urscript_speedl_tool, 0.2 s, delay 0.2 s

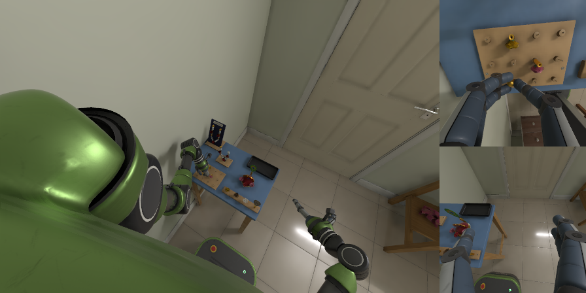R 392 749 192, 31 64 70, 91 0 -41, 126, tips 0 -75 146, 12 74 147, -12 74 147. L -103 970 463, 0 100 0, 74 0 -68, 1, tips 0 10 146, 12 -8 146, -12 -9 147. Base. Head 32 56. Camera 1024, 0 83 56, 100 0 0

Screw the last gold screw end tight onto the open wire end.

speedl(in_tool([0.000, 0.000, 0.000, 0.00, 0.00, 0.00]), a=5) # right
rq_move(0) # right
set_thumb([0.000, 0.000, 0.000]) # right
set_index([0.000, 0.000, 0.000]) # right
set_middle([0.000, 0.000, 0.000]) # right
speedl(in_tool([0.038, 0.011, -0.025, 0.22, -0.09, -0.22]), a=5) # left
rq_move(255) # left
set_thumb([0.000, 0.000, 0.000]) # left
set_index([0.000, 0.000, 0.000]) # left
set_middle([0.000, 0.000, 0.000]) # left
set_base([0.000, 0.000, 0.00])
set_head([0.00, 0.00])
